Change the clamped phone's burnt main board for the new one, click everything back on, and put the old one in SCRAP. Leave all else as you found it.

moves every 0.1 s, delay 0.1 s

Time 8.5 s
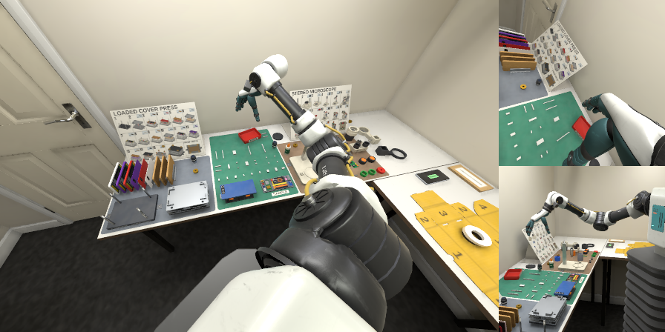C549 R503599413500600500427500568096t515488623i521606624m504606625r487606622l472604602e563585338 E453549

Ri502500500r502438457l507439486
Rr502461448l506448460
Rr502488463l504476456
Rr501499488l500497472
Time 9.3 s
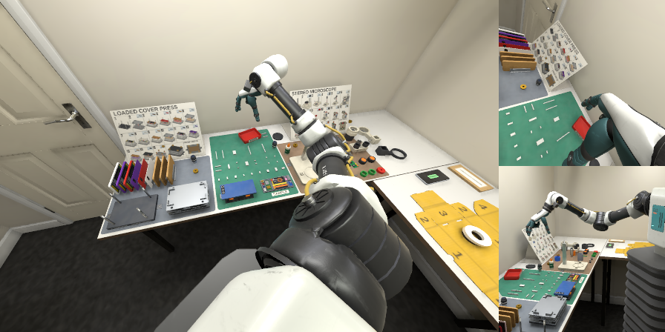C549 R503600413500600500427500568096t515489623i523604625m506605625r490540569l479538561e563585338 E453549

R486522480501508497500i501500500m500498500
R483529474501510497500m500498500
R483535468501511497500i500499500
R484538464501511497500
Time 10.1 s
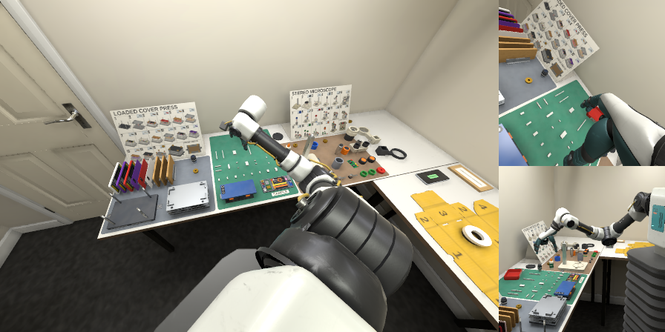C549 R494624392507600502446502584093t515493624i523601625m506601625r490540566l478539559e559608323 E453549

R497538460501512500500
R498539459501513501500
R499539459501513502500
R500538461501513503500
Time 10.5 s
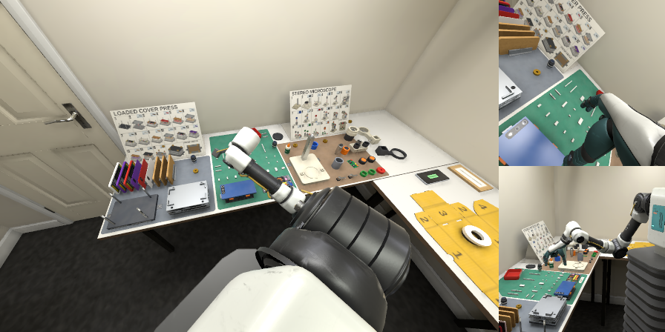C549 R492640376506600502461501592093t515493624i523601626m506601625r490540566l478539559e554624304 E453549

R500536469500510502500
R500534478500507501500
R499529489
R499524495
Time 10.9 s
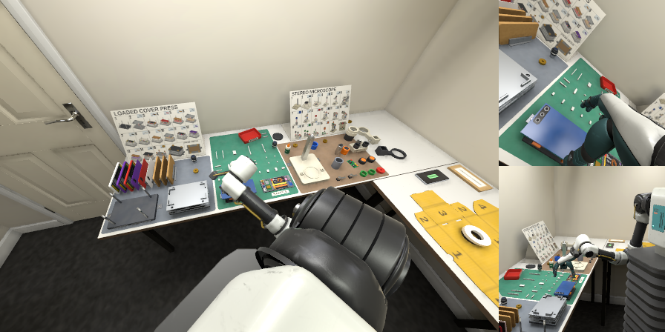C549 R493655364503600502475499597093t515493624i523601626m506601625r490540566l478539559e550632284 E453549

R499515499
R500509499
hold
hold
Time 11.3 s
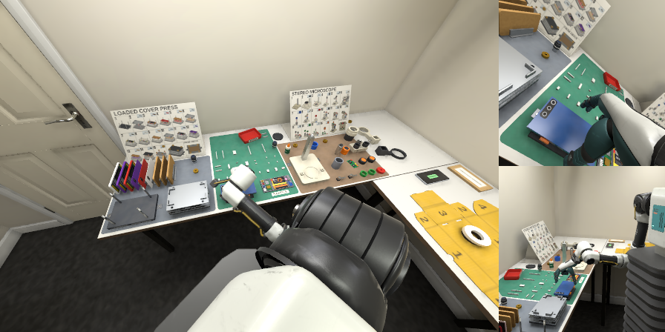C549 R493662363503600502475499597093t515493624i523601626m506601625r490540566l478539559e549633280 E453549

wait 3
R499499500
R499500500
R498504500500501500500
R498509500
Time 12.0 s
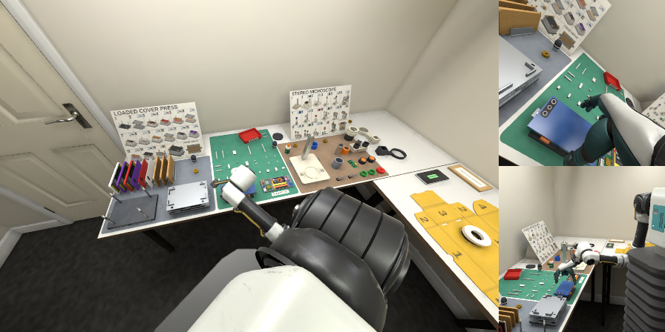C549 R493663363503600502475499597093t515493624i523601626m506601625r490540566l478539559e550633280 E453549

R498512501
R498511501
R498509500
R499507500
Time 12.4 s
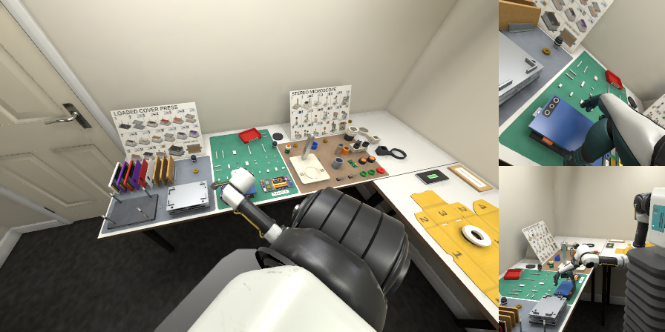C549 R492667363503600502476499597093t515493624i523601626m506601625r490540566l478539559e548633279 E453549

R499506499
R499505499
R499504499
R500503500
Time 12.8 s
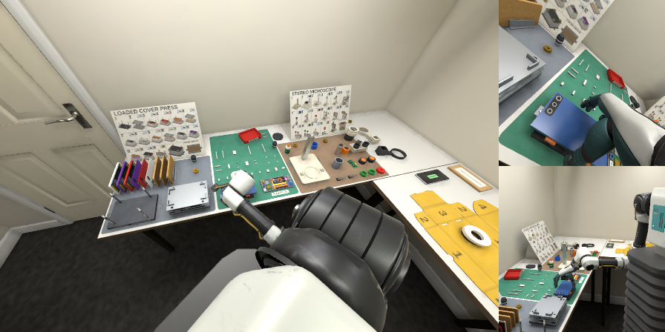C549 R492670363503600502476499597093t515493624i523601626m506601625r490540566l478539559e548633278 E453549

hold
hold
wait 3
R498497499
hold
